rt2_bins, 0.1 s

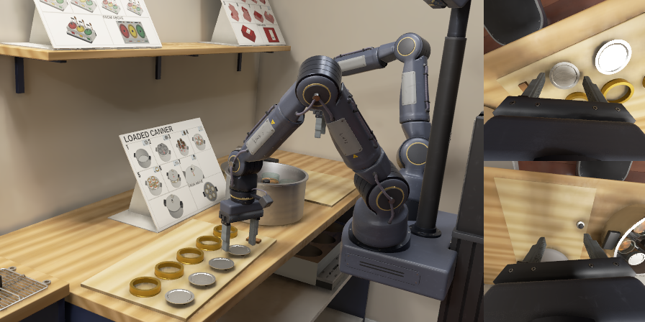R 431 -338 232, 0 0 -100, -17 99 0, 76. L 382 323 39, 1 0 -100, 42 91 0, 76. Base. Camera -241 1505 613, 46 -85 -25, -87 -49 7

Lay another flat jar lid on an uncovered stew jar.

0 128 128 128 128 128 128 80 128 128 126 128 128 128 80 128 128 128
